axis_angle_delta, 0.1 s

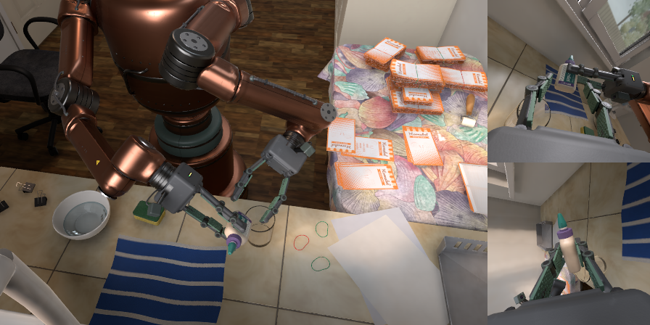R 716 348 189, 24 82 -52, 28 -57 -77, 30. L 647 383 194, 90 -38 -20, -23 -83 51, 76. Camera 1136 456 925, -64 -12 -76, -17 99 -1

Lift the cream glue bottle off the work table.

right position: -0.4 -0.5 0.0; rotation: 0.05 -0.80 0.60 3.3; gripper: 2.9
left position: -3.0 0.0 1.6; rotation: 0.92 0.15 -0.36 5.6
